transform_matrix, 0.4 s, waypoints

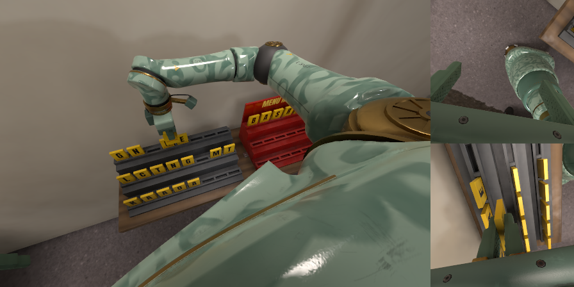R 435 -122 1039, 1 0 -100, -94 33 0, 8. L 312 328 1069, 0 0 -100, 0 -100 0, 110. Base. Head -38 56. Camera 94 -44 1455, 44 -34 -83, -61 -79 0
right matrix: -0.329 -0.944 0.007 0.435 -0.944 0.329 0.004 -0.122 -0.006 -0.005 -1.000 1.039; gripper: 0.008
left matrix: 1.000 0.001 0.003 0.312 0.001 -1.000 -0.001 0.328 0.003 0.001 -1.000 1.069; gripper: 0.110
base: 0.000 0.000 0.000
head: -0.662 0.976

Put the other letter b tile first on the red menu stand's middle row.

right matrix: -0.327 -0.945 0.000 0.364 -0.945 0.327 -0.002 -0.250 0.001 -0.001 -1.000 1.019; gripper: 0.000
left matrix: 1.000 0.002 0.004 0.312 0.002 -1.000 0.000 0.329 0.004 0.000 -1.000 1.069
base: 0.000 0.000 0.001
